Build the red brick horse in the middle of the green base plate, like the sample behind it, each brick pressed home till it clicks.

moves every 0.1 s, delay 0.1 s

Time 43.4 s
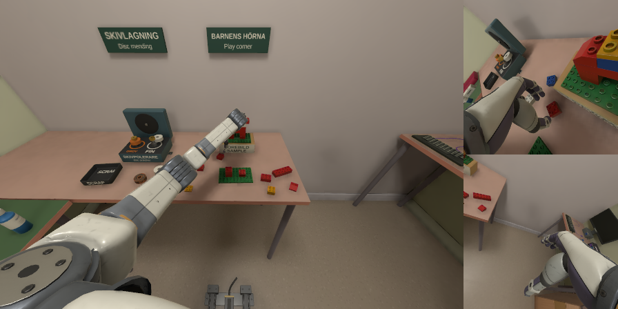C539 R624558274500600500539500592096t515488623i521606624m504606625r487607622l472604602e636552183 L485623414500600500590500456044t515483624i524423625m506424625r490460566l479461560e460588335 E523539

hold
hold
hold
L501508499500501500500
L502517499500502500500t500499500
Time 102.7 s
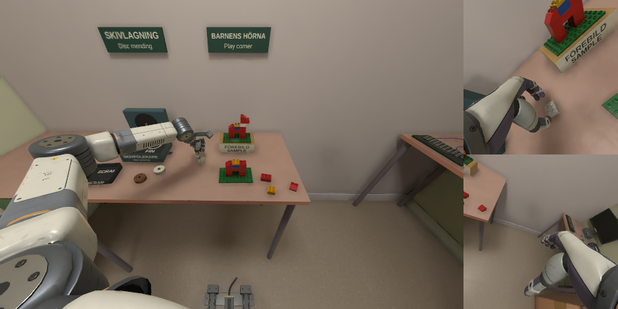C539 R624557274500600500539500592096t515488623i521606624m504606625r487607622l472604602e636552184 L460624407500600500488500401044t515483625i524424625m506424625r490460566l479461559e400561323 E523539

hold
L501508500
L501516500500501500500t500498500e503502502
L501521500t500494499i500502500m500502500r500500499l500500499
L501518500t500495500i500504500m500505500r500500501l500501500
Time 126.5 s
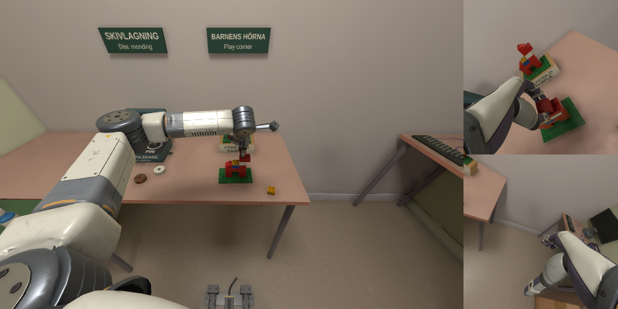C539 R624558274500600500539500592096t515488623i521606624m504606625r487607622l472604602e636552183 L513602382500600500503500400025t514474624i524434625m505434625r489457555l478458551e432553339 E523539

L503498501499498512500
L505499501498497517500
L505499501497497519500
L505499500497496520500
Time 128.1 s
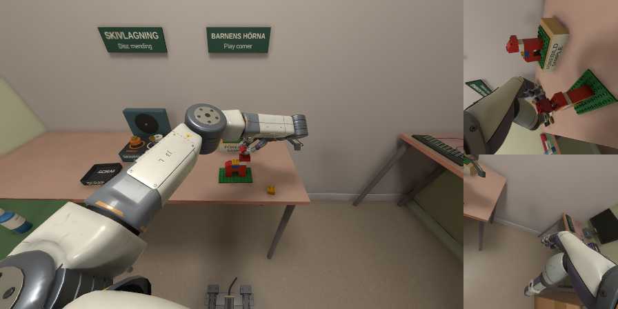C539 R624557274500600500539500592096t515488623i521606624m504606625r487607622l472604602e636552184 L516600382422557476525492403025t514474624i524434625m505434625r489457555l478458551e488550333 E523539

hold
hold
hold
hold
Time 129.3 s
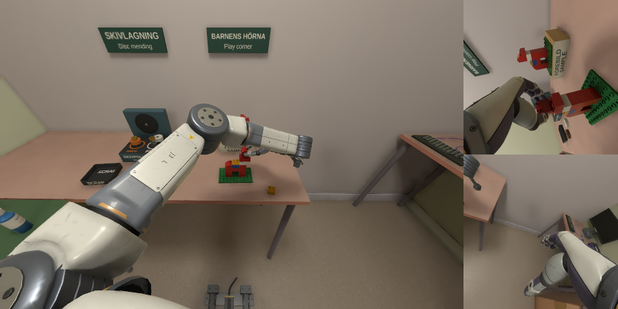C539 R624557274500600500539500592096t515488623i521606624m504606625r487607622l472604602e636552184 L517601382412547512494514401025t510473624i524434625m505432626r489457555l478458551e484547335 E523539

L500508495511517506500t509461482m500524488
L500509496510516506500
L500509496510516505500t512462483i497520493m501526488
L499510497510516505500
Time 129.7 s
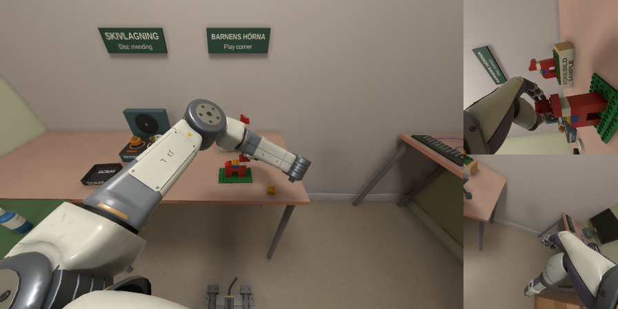C539 R624558274500600500539500592096t515488623i521606624m504606625r487607622l472604602e636552184 L518602381414537535473525407024t507473623i523435625m504431626r489457555l478458551e483545336 E523539

L498510498508514505500t515462483
L498509498506510504500t518462483m493524489
L498508499503505502500t520461483
L498509501t521461482m494525488
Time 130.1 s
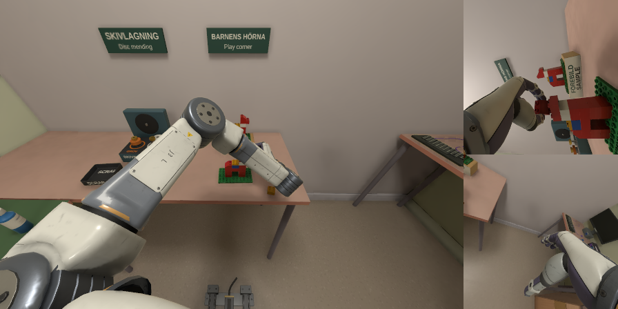C539 R624558274500600500539500592096t515488623i521606624m504606625r487607622l472604602e636552184 L518603381420527554456534417023t504472623i522436625m506432626r489457555l478458551e482545336 E523539

L499510502e496512503
L499512502t522460481e496513503
L498512503e495512503
Lt514462483m503524489e499506501
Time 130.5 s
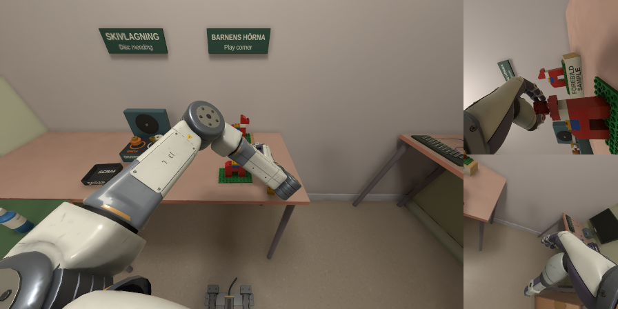C539 R624558274500600500539500592096t515488623i521606624m504606625r487607622l472604602e636552184 L519604381420526554456534417022t505471622i522438624m501431626r489457555l478458551e482548337 E523539

hold
hold
Lm503527488
L498506502
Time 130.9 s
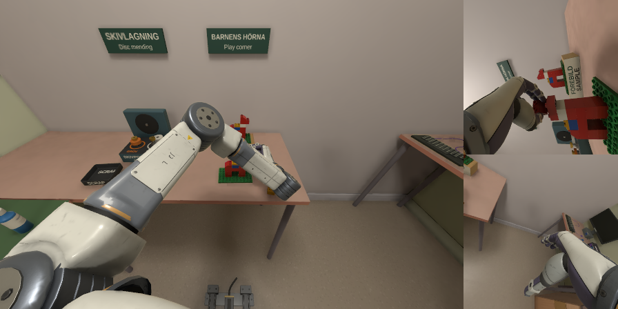C539 R624558274500600500539500592096t515488623i521606624m504606625r487607622l472604602e636552184 L518605381420526554456534417020t501469621i522439624m504429627r489457555l478458551e482548337 E523539

L498504502
L498502502t520466485m498529486
L498500501
L499497501
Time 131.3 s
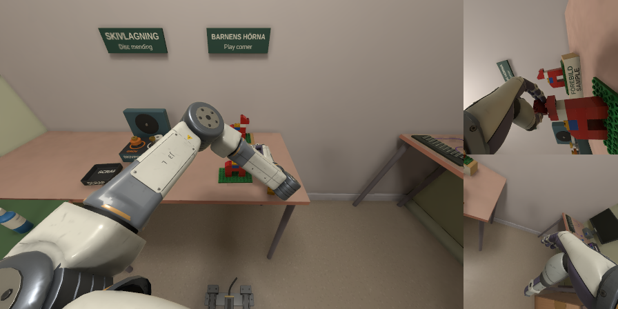C539 R624558274500600500539500592096t515488623i521606624m504606625r487607622l472604602e636552184 L518604380420527554456533417018t505469622i522441623m498430627r489457555l478458551e481547337 E523539

L500495501i499512495m507526488
L500494502t501471487m508529488r500499500
Lt492483494i500502500m508526490
Lt490485494m508526489
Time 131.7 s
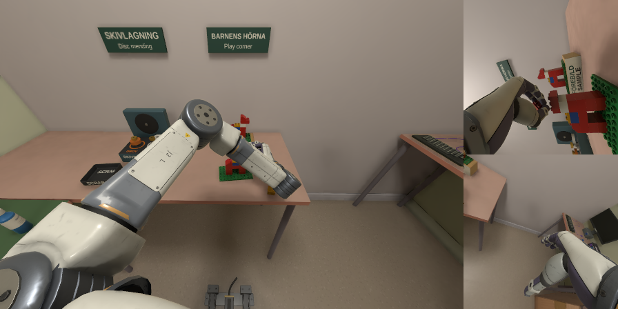C539 R624558274500600500539500592096t515488623i521606624m504606625r487607622l472604602e636552183 L518602380420527553456533417007t522461621i522448621m496430627r490457555l478458551e480546336 E523539

Lt488485493m509526488
L500500500t489480491i500502499m504527488
L500499500t495475489m499525489
L498493500500500499500t502471489i500503500m496527489
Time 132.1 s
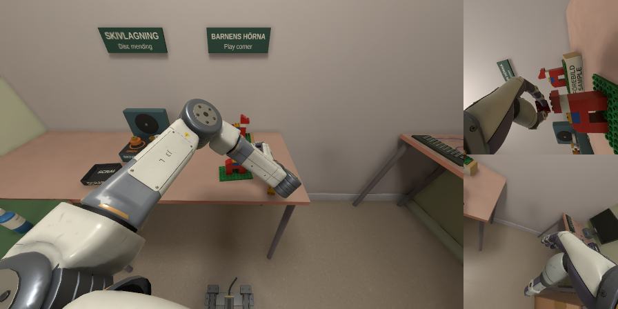C539 R624558274500600500539500592096t515488623i521606624m504606625r487607622l472604602e636552183 L518602380420527553456533417014t507469623i522450621m508429628r490457556l478458550e480546336 E523539

L494487500499501498500t505471489i500503499m498528488
L486488500496501493500m500530487
L479494500493501488500t504471488
L475499500491501484500t506469488i500501500
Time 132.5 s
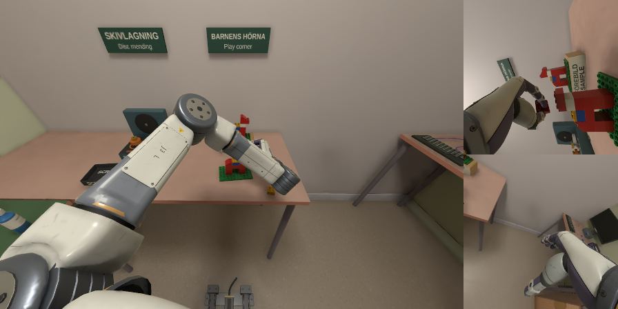C539 R624558274500600500539500592096t515488623i521606624m504606625r487607622l472604602e636552183 L513599380423536553458533416012t505468622i522453620m514429628r490457556l478458550e472541338 E523539

L475503500491501483500t510469488m491530487e456491506
L476505501491502482500t512469488m491531486e454494504
L477506500491502482500t513468487i499501499m491532485
L477507500491501482500t511467486i499501499m494534484
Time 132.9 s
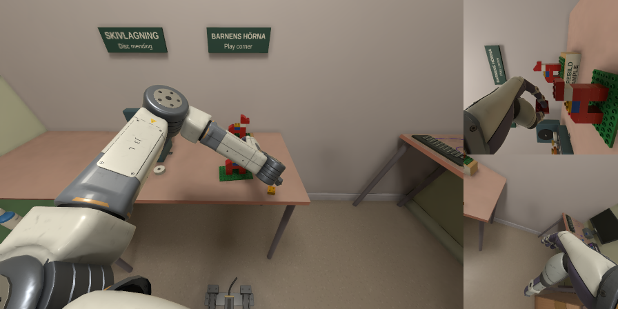C539 R624557274500600500539500592096t515488623i521606624m504606625r487607622l472604602e636552183 L506601380434557549463532413011t508467623i522454620m510428629r490457556l478458550e453539340 E523539

L478507501492501483500t508466484
L478508501492501483500t508465484m494535483
L478508501492502482500
L478508500493502482500t508465483m496536482e452506490
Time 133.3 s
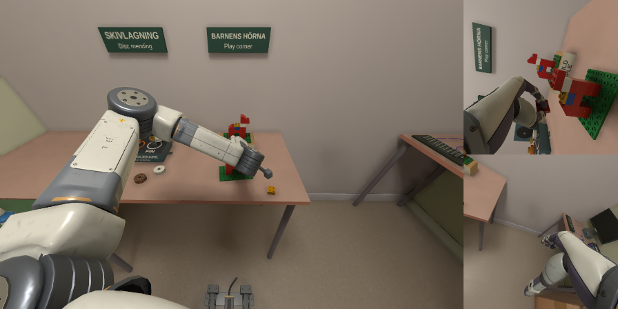C539 R624557274500600500539500592096t515488623i521606624m504606625r487607622l472604602e636552183 L496605380454578542469530410011t510467623i521454619m506427629r490457556l478458550e434541338 E523539

L478508500493502482500t507464483i500501500e453507487
L479509500493502482500e452507484
L479509501493502481500t505465483
L479509501494501481500
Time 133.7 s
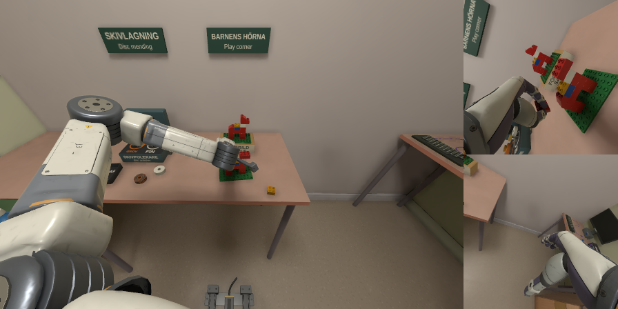C539 R624558274500600500539500592096t515488623i521606624m504606625r487607622l472604602e636552183 L490608380473589536474529408011t511466623i521454620m505427629r490457556l478458550e415544332 E523539

L478509501494501482500
L478509500494502482500t504465482
L478510500494502481500
L479511500495502481500
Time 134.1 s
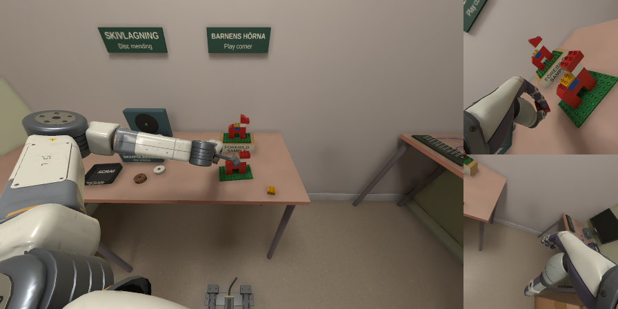C539 R624557274500600500539500592096t515488623i521606624m504606625r487607622l472604602e636552183 L482612380497596529479528406010t510466623i521454619m505427629r490457556l478458550e398550322 E523539

L479512501495501481500t503466483i501500500m500537481
L479513501496501481500
L479514501496502481500t502466483i500499501
L479515500496502481500t506465483i499502499m499536483
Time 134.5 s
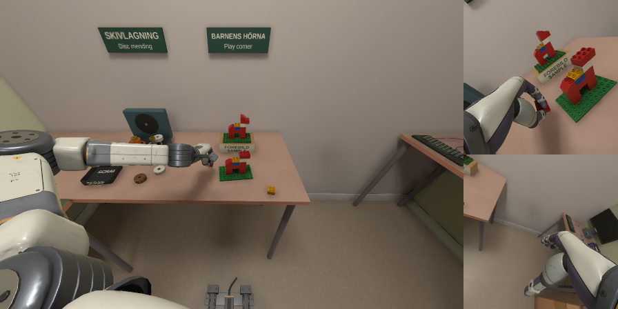C539 R624557274500600500539500592096t515488623i521606624m504606625r487607622l472604602e636552183 L475617380523595523484527405010t510466623i522454619m506427629r490457556l478458550e386555310 E523539

L480517501496502481500
L482519501497501481500t505465483i500501499m499537481
L483522501497501481500
L487524500497501484500
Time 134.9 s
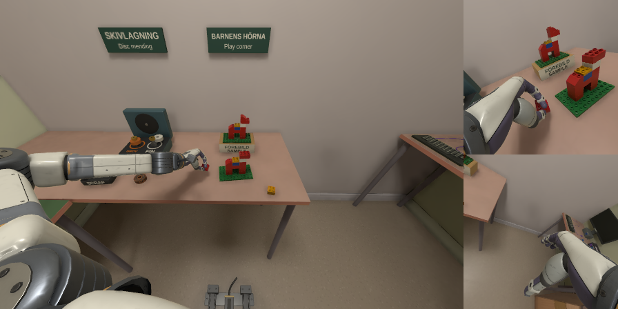C539 R624557274500600500539500592096t515488623i521606624m504606625r487607622l472604602e636552183 L468623380547586518489526404010t510466623i521455619m505427629r490457556l478458550e380558302 E523539

L491524499498502488500t506466483i500502499m500536482
L497519499499501493500t503466483i500499500m501537481
L499514499
L501507500
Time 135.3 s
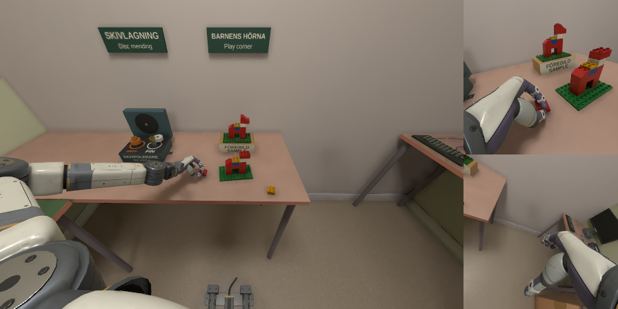C539 R624557274500600500539500592096t515488623i521606624m504606625r487607622l472604602e636552183 L466632380559579515491525404010t510466623i521455619m506426629r490457556l478458550e380561302 E523539

hold
hold
hold
L500501500t501474489i500499501m499529488
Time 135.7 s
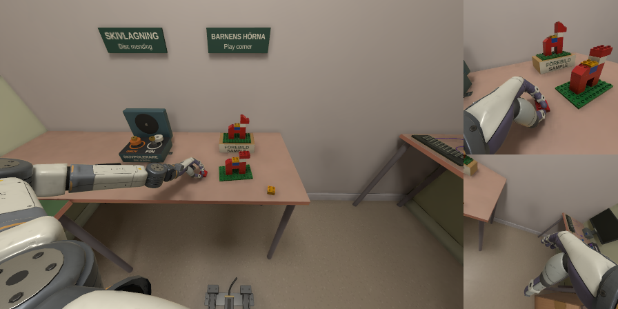C539 R624558274500600500539500592096t515488623i521606624m504606625r487607622l472604602e636552184 L466633380560579515491525404010t510465623i521454619m506426629r490457556l478458550e380562302 E523539

L500500500t500491497i500500501m500511497
Lt500501500i500499500m500499500
Lt500503500i500497500m500497500
Lt500505500i501495500m500496499
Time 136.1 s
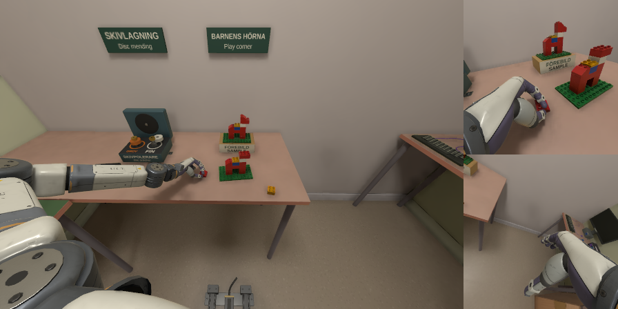C539 R624557274500600500539500592096t515488623i521606624m504606625r487607622l472604602e636552183 L466632380559579515491525404013t510467623i521454619m506424629r490457556l478458550e380561302 E523539

Lt502518501i502477505m500490497r500502504l501502503
Lt504516501i502472505m500494496l500501503
Lt504511501i501478504m500501498r500502507l501502506
Lm500506499r500500504l500501503
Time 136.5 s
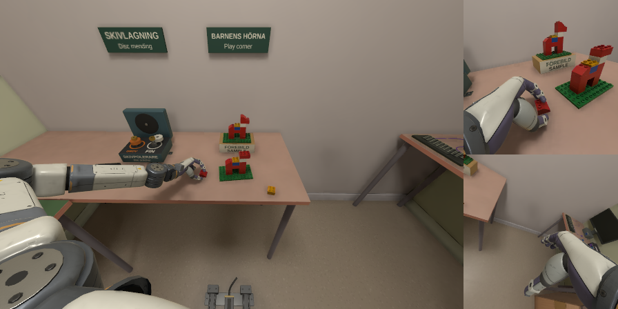C539 R624557274500600500539500592096t515488623i521606624m504606625r487607622l472604602e636552183 L466633380559579515491525404046t513483624i523426624m506417626r490459560l478460554e380561302 E523539

L500499500t502502501i500496501m500504500r500500502l501502503
L500497500t501501500r500500502l501501503
L500494500
L500490500r500500502
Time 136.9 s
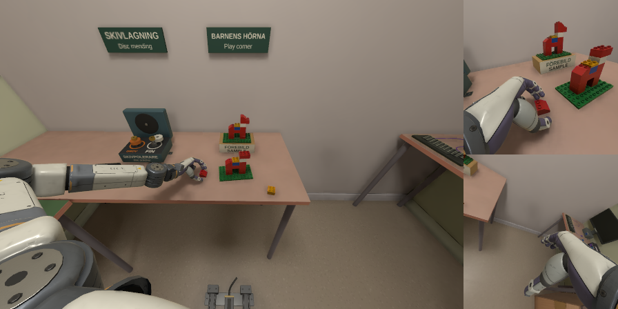C539 R624557274500600500539500592096t515488623i521606624m504606625r487607622l472604602e636552183 L466632380559579515491525404047t515485624i523423625m506421626r490459563l479461558e380561302 E523539

L500488500i500499500r500500502l500500501
L499490500
Lr500501501
hold
